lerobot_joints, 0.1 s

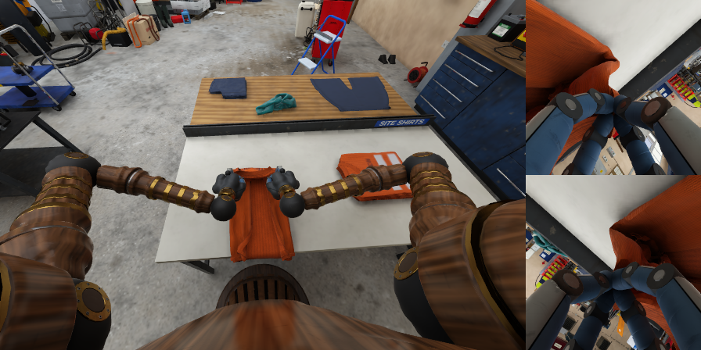R joints 48 70 -129 138 -6 -93 12, 574 -121 124, 82 0 -58, 0 100 0, 0, tips 0 -10 179, 11 -3 175, 1 9 178, -10 4 179. L joints 39 76 -129 136 -1 -96 21, 582 98 124, 82 0 -58, 0 100 0, 1, tips 0 10 180, 12 2 179, -2 -11 180, -10 -1 180. Torso joints 392. Base. Head -5 55. Camera 108 -7 806, 57 -5 -82, -9 -100 0
{"right_j1.pos": 47.9, "right_j2.pos": 70.3, "right_j3.pos": -128.6, "right_j4.pos": 137.9, "right_j5.pos": -6.0, "right_j6.pos": -93.5, "right_j7.pos": 12.4, "right_grip.pos": 0, "right_thumb_x.pos": 0.0, "right_thumb_y.pos": -10.3, "right_thumb_z.pos": 179.2, "right_index_x.pos": 11.5, "right_index_y.pos": -3.4, "right_index_z.pos": 175.4, "right_middle_x.pos": 1.1, "right_middle_y.pos": 9.5, "right_middle_z.pos": 178.5, "right_ring_x.pos": -10.5, "right_ring_y.pos": 4.0, "right_ring_z.pos": 179.4, "left_j1.pos": 39.0, "left_j2.pos": 75.5, "left_j3.pos": -128.7, "left_j4.pos": 136.0, "left_j5.pos": -0.8, "left_j6.pos": -95.5, "left_j7.pos": 21.0, "left_grip.pos": 1, "left_thumb_x.pos": 0.0, "left_thumb_y.pos": 10.1, "left_thumb_z.pos": 180.4, "left_index_x.pos": 11.9, "left_index_y.pos": 1.5, "left_index_z.pos": 178.6, "left_middle_x.pos": -1.7, "left_middle_y.pos": -10.6, "left_middle_z.pos": 179.9, "left_ring_x.pos": -10.5, "left_ring_y.pos": -0.8, "left_ring_z.pos": 179.6, "t1.pos": 392.4, "forward.pos": 0.0, "left.pos": 0.0, "turn_left.pos": 0.0, "pan.pos": -5.0, "tilt.pos": 54.9}

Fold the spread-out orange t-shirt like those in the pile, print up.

{"right_j1.pos": 47.9, "right_j2.pos": 70.3, "right_j3.pos": -128.8, "right_j4.pos": 138.3, "right_j5.pos": -6.2, "right_j6.pos": -93.8, "right_j7.pos": 12.5, "right_grip.pos": 0, "right_thumb_x.pos": 0.0, "right_thumb_y.pos": 21.6, "right_thumb_z.pos": 155.6, "right_index_x.pos": -23.5, "right_index_y.pos": -0.4, "right_index_z.pos": 146.8, "right_middle_x.pos": -0.1, "right_middle_y.pos": -32.8, "right_middle_z.pos": 143.1, "right_ring_x.pos": 33.4, "right_ring_y.pos": 0.2, "right_ring_z.pos": 141.9, "left_j1.pos": 39.0, "left_j2.pos": 75.5, "left_j3.pos": -128.9, "left_j4.pos": 136.3, "left_j5.pos": -1.0, "left_j6.pos": -95.9, "left_j7.pos": 21.1, "left_grip.pos": 0, "left_thumb_x.pos": 0.0, "left_thumb_y.pos": -24.3, "left_thumb_z.pos": 155.1, "left_index_x.pos": -30.9, "left_index_y.pos": -0.3, "left_index_z.pos": 143.4, "left_middle_x.pos": 0.3, "left_middle_y.pos": 34.8, "left_middle_z.pos": 141.6, "left_ring_x.pos": 34.3, "left_ring_y.pos": -0.2, "left_ring_z.pos": 141.5, "t1.pos": 392.4, "forward.pos": -8.1, "left.pos": 0.0, "turn_left.pos": 0.0, "pan.pos": -5.1, "tilt.pos": 55.0}
